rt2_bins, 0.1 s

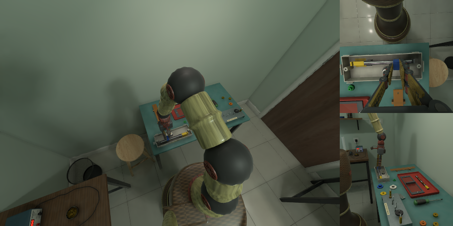R 440 144 829, -15 -4 -99, -21 98 -1, 19. Base. Camera 48 184 1745, 55 -8 -83, -15 -99 0

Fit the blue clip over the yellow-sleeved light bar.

0 128 128 124 128 128 128 254 128 128 128
